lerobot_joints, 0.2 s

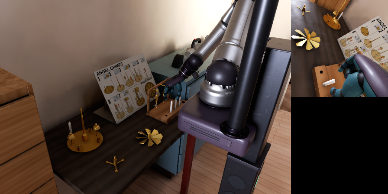R joints 81 50 38 120 21 24 -118, 361 -165 124, 0 0 -100, 70 71 0, 28, tips 15 17 124, 15 77 125, 6 44 74, -10 40 66, -22 39 60. Torso joints 766. Base. Camera -196 796 740, 53 -69 -49, -79 -62 2
{"j1.pos": 81.1, "j2.pos": 50.1, "j3.pos": 38.3, "j4.pos": 119.7, "j5.pos": 21.1, "j6.pos": 24.2, "j7.pos": -118.0, "grip.pos": 30, "thumb_x.pos": 15.1, "thumb_y.pos": 16.9, "thumb_z.pos": 124.5, "index_x.pos": 14.6, "index_y.pos": 76.7, "index_z.pos": 125.5, "middle_x.pos": 6.2, "middle_y.pos": 44.0, "middle_z.pos": 74.0, "ring_x.pos": -10.3, "ring_y.pos": 40.5, "ring_z.pos": 66.0, "little_x.pos": -21.7, "little_y.pos": 39.0, "little_z.pos": 59.6, "t1.pos": 765.9, "forward.pos": 0.0, "left.pos": 0.0, "turn_left.pos": 0.0}

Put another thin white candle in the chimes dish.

{"j1.pos": 81.1, "j2.pos": 50.5, "j3.pos": 38.2, "j4.pos": 119.7, "j5.pos": 21.0, "j6.pos": 23.9, "j7.pos": -118.1, "grip.pos": 28, "thumb_x.pos": 15.1, "thumb_y.pos": 19.5, "thumb_z.pos": 124.5, "index_x.pos": 15.0, "index_y.pos": 73.6, "index_z.pos": 125.5, "middle_x.pos": 6.1, "middle_y.pos": 44.1, "middle_z.pos": 74.1, "ring_x.pos": -10.4, "ring_y.pos": 40.5, "ring_z.pos": 66.0, "little_x.pos": -21.5, "little_y.pos": 39.8, "little_z.pos": 59.1, "t1.pos": 765.9, "forward.pos": -0.1, "left.pos": -0.1, "turn_left.pos": 0.0}
